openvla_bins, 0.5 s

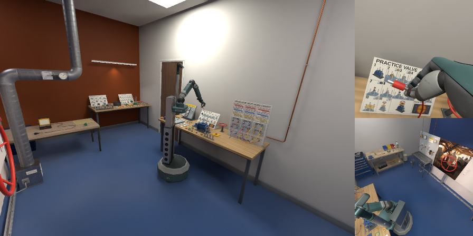R 468 -202 2740, -10 79 60, 93 -14 33, 0, tips 16 36 125, 17 51 125, 6 44 69. Base. Camera 1711, 5 -96 -28

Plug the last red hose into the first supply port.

174 87 57 129 155 130 0 128 128 128 128 128 128 128 128 128 128 128 128
